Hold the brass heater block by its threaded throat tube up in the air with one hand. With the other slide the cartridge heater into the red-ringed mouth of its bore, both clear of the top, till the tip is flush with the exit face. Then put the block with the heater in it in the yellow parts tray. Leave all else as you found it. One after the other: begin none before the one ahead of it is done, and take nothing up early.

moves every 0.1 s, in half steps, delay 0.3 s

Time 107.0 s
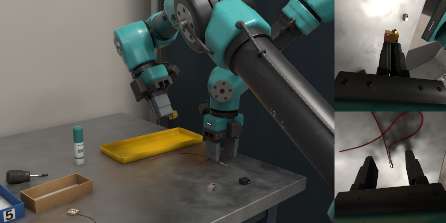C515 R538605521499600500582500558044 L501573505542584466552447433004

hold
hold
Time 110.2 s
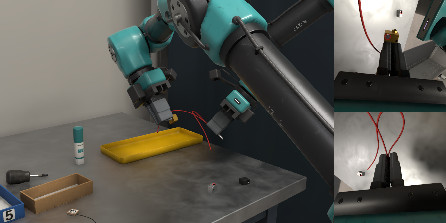C515 R531583519429570493520530593005 L501573498548580464550442436004

R485472490505476531500 L499500492498498499500
R484474488505476531500 L501502493497498497500
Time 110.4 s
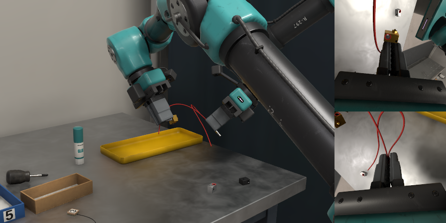C515 R529580518422562488509530595005 L501574497549579463549440437004

R485476487506476529500 L499502492
R485478487506478529500 L501500493
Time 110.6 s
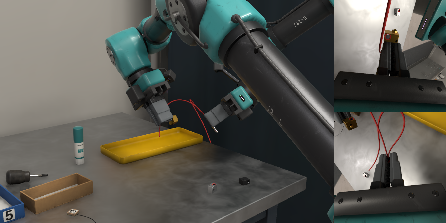C515 R528578518418555485501528596005 L501574496549579464549440437004

R483480486505478531500 L501500493500500497500
R482480487505478531500 L500500494
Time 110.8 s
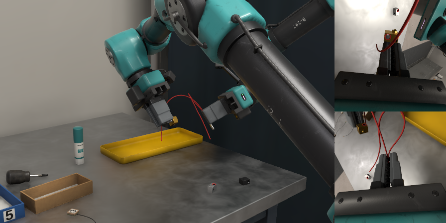C515 R526574516413544477487525596005 L501574495550578463549439438004

R480480486505478528500 L500500494498500499500
R482484484505478528500 L501500496
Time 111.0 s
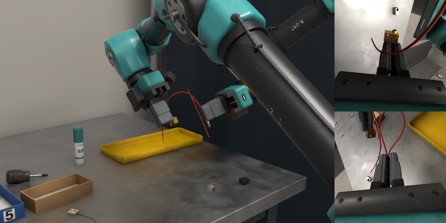C515 R524572514411535471476520595005 L501574495551578463548439438004

R482484484505478531500 L503502497498498499500
R483486483505478531500 L503502497
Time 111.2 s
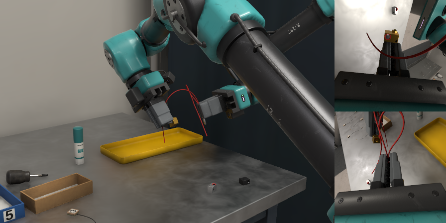C515 R522570513410528466469516594005 L501574494551577463548438438004

R480486483506478529500 L503500497
R480488483506478529500 L504500498500500497500
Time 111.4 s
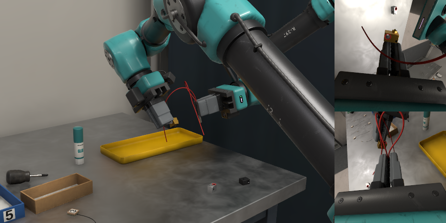C515 R520568511411517457458509590005 L501574494552577462548438439004

R479488482503480527500 L506500500
R471488478501486520500
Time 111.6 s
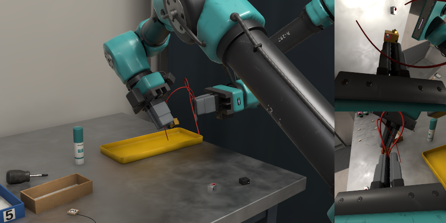C515 R517566509414508450450501587005 L502574493552577463548437439004

R464490474502492513500 L502500501
R469494478502496504500 L502500501
